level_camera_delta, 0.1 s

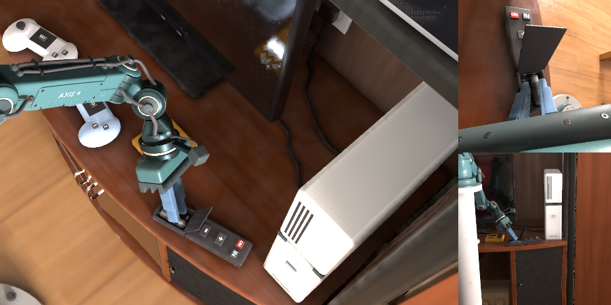R -35 979 337, 20 78 -60, -43 -48 -77, 16. Camera 1008, 5 91 42, 100 -6 0

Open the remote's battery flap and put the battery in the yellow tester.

R498506497500500500500
